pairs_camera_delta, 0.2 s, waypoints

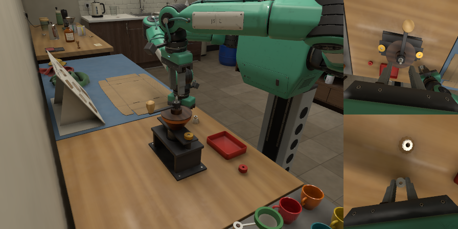R 40 29 1049, 0 88 48, 83 27 -50, 23. L 16 -84 760, 3 86 50, -49 -42 76, 42. Base. Camera 568, 1 -88 -48

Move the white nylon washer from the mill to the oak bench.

R: position x=+1 y=+2 z=+0 grip=-23 | L: position x=-1 y=+22 z=+10 | base forward=+0 left=+1 turn_left=+0.0
